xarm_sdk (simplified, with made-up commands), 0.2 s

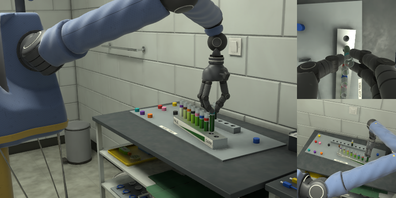R 663 -486 164, -5 1 -100, -97 22 5, 7, tips 0 -15 176, 15 15 178, -15 15 178. Camera -296 -1522 523, 52 83 -22, 84 -54 -3
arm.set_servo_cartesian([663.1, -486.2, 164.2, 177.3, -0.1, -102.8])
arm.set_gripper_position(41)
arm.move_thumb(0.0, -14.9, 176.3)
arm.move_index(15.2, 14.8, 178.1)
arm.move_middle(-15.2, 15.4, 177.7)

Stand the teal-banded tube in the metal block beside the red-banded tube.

arm.set_servo_cartesian([665.2, -480.8, 160.5, 177.3, -0.2, -102.7])
arm.set_gripper_position(0)
arm.move_thumb(0.0, -6.9, 173.3)
arm.move_index(15.2, 8.0, 175.8)
arm.move_middle(-15.2, 10.0, 175.5)
